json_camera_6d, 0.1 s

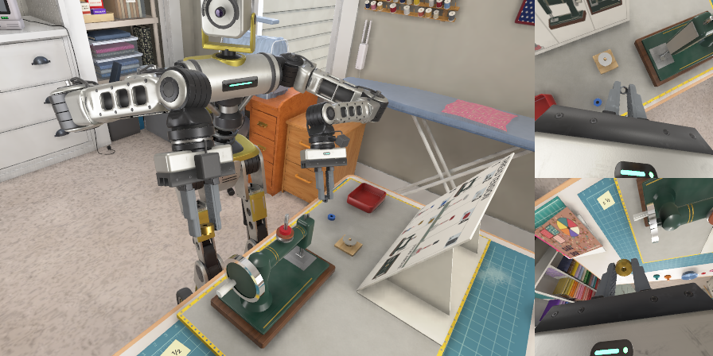R -98 74 535, 12 98 14, 74 -18 65, 27. L 153 44 891, 7 100 2, -97 7 -22, 13. Base. Camera 1519, 6 -84 -55
{"right": {"position": [-0.098, 0.074, 0.535], "rotation": [-0.664, -0.031, 0.747, 0.739, -0.182, 0.649], "gripper": 0.027}, "left": {"position": [0.153, 0.044, 0.891], "rotation": [0.217, 0.002, -0.976, -0.974, 0.069, -0.216], "gripper": 0.013}, "base": [0.000, 0.000, 0.000]}

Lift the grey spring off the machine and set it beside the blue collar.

{"right": {"position": [-0.098, 0.074, 0.535], "rotation": [-0.664, -0.030, 0.747, 0.739, -0.182, 0.649], "gripper": 0.018}, "left": {"position": [0.152, 0.085, 0.925], "rotation": [0.216, 0.002, -0.976, -0.974, 0.069, -0.215], "gripper": 0.010}, "base": [0.000, 0.000, 0.000]}
